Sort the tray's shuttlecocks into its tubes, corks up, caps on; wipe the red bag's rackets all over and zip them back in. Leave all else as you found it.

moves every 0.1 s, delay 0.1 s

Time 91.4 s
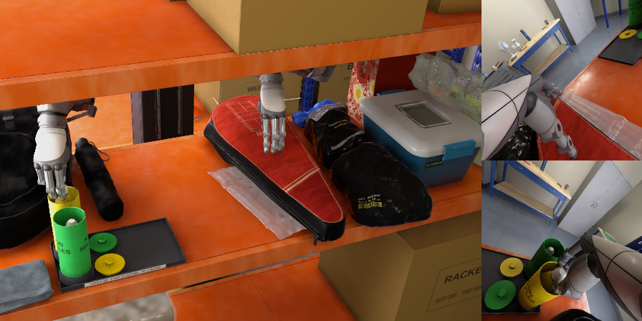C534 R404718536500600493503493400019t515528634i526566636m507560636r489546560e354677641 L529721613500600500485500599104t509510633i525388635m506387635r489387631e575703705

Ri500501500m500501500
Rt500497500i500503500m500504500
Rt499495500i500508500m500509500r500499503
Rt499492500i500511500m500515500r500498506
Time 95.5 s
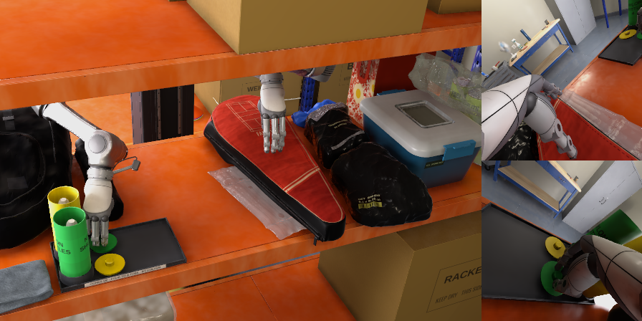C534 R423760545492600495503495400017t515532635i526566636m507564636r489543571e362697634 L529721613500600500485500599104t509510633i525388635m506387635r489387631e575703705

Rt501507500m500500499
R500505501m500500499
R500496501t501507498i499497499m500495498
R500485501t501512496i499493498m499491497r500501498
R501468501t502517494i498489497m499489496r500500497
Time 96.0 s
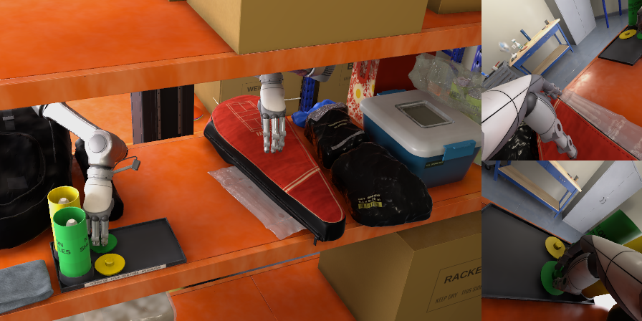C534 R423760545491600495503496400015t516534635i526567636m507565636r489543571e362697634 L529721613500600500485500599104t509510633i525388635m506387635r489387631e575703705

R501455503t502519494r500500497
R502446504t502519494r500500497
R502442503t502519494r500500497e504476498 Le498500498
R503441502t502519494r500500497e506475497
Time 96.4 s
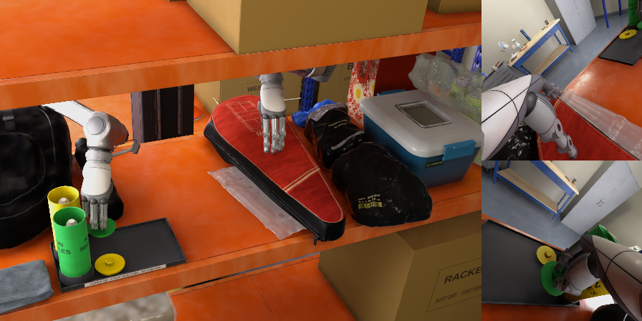C534 R424744545491599494503494400013t516535635i526565636m506562635r489544568e361690635 L529721613500600500485500599104t509510633i525388635m506387635r489387631e575703705

R502442502t501519494r500500497
R502445501t501519494r500501497
R500451497t501519494r500501497
R495468486t501519494r500501497
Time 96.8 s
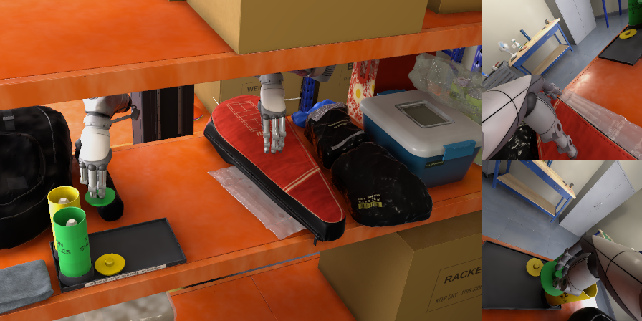C534 R425720545492599494503495400013t516535635i526565636m506562635r489544564e362680635 L529721613500600500485500599104t509510633i525388635m506387635r489387631e575703705

R490485474t501519494r500501498
R487497467t501519494
R486501465t501519494r500502499
R486502465t501519494
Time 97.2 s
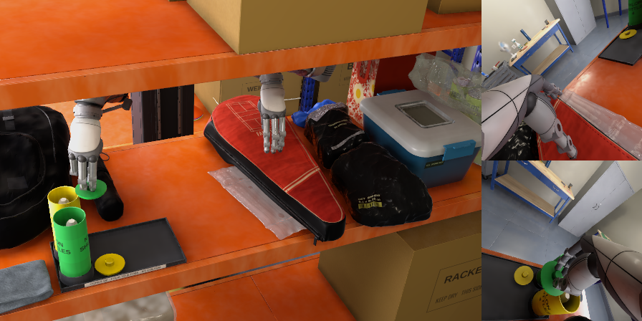C534 R421712535492600495503495400013t516535635i526565636m506562635r489545561e367679632 L529721613500600500485500599104t509510633i525388635m506387635r489387631e575703705

R487502466t501519494
R488502471t501519494m500492497
R490501477t501519494
R494500487t500519494
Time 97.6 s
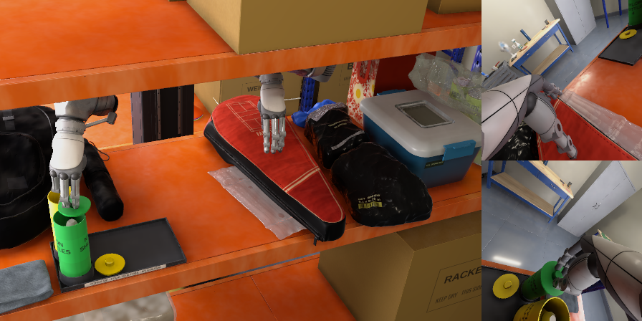C534 R414713521492600496503496400013t516535635i526565636m507562636r489547560e377681627 L529721613500600500485500599104t509510633i525388635m506387635r489387631e575703705

R498500497t500519494
Rt500519493
Rt500519493
Rt500519494
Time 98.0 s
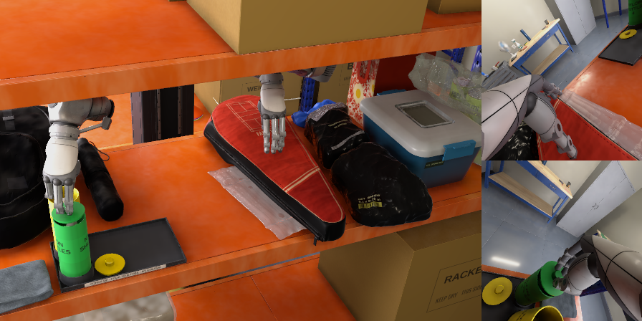C534 R413713517492600495503495400013t516535635i526565636m507562636r489547560e380681626 L529721613500600500485500599104t509510633i525388635m506387635r489387631e575703705

R501502502500500503500t500518494
R502505502501500506500t500518494
R503507502t500518494
R502508502t500518494
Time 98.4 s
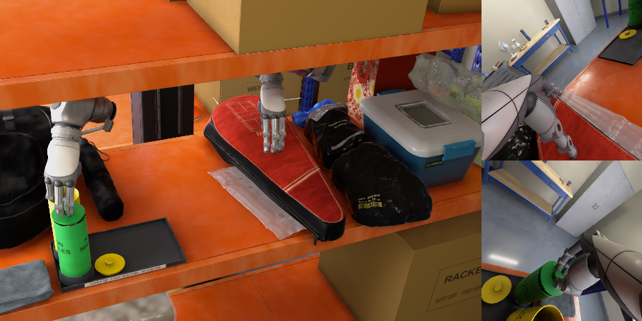C534 R413715517487599495503496400013t516535634i526565636m507562636r489547560e381682625 L529721613500600500485500599104t509510633i525388635m506387635r489387631e575703705

R499509502t500518494e504503498
R499510502t500519494e503503499
R500514502t500518494
R500519501t500518494
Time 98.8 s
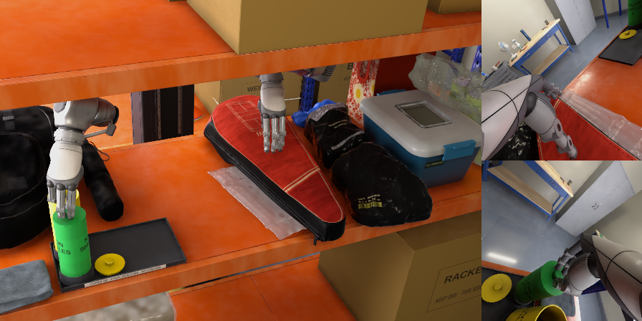C534 R413716517487599495503495400013t516535634i526565636m507562636r489547560e381682625 L529721613500600500485500599104t509510633i525388635m506387635r489387631e575703705

R500522500t502519494m499491496
R500525500t502519495
R500526500t502518495
R499525499t502518495
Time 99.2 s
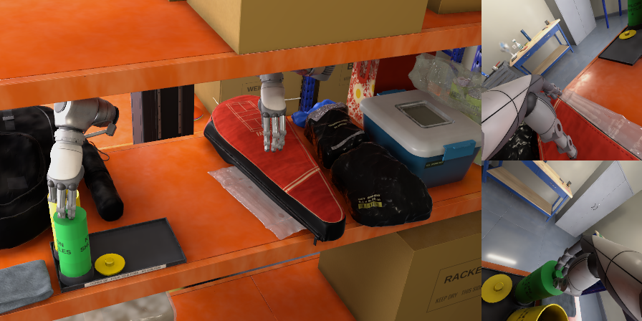C534 R413717518487599494504494400013t516535634i526566636m506563636r489547560e381683625 L529721614500600500485500599104t509510633i525388635m506387635r489387631e575703705

R499520499t502518494
R499514499t502518494
R499507499t502518495
R499500500t502518495
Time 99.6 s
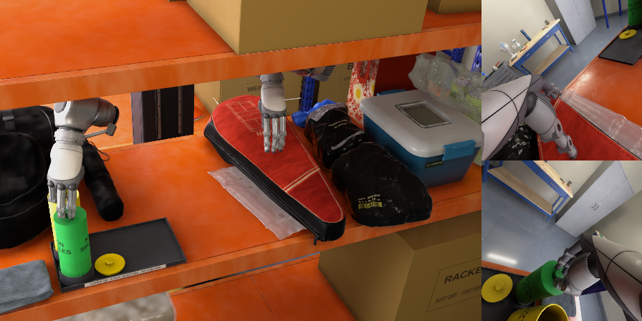C534 R413717517487599495504495400013t516535634i526566636m506563636r489547560e382683625 L529721613500600500485500599104t509510633i525388635m506387635r489387631e575703705

R499495501t502518494
R499490502t502519494i499491497
R500490503t502519494
Rt502519494
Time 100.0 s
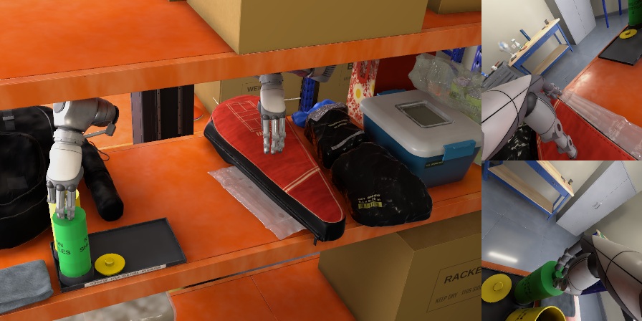C534 R413716517486599496504497400013t516535635i526566636m506562636r489547560e382682625 L529722612500600500485500599104t509510633i525388635m506387635r489387631e575703705

Rt502519494
Rt502519494
R500499502t502519494
Rt502519494
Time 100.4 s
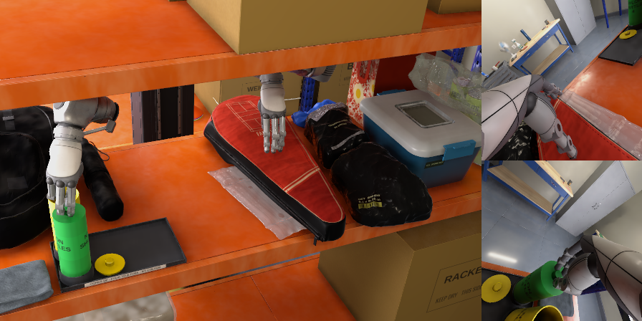C534 R413714517486599496503496400012t516535635i526565636m506562636r489547560e382681625 L529721613500600500485500599104t509510633i525388635m506387635r489387631e575703705

Rt502519494
R500501503t502519494
R500506502t502519494
R500507502t502519494
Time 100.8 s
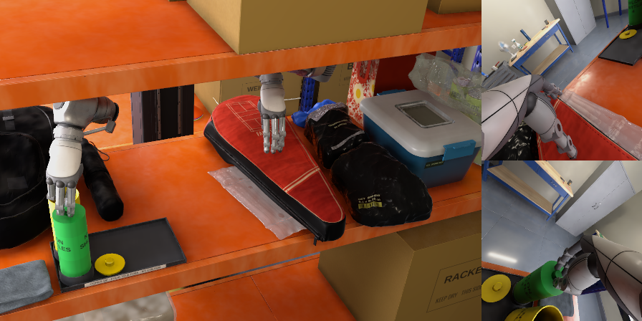C534 R413715517486599496503496400012t516535635i526566636m506562636r489547560e382681625 L529721613500600500485500599104t509510633i525388635m506387635r489387631e575703705

R501504502t502519494
Rt502519494
Rt502519494
hold
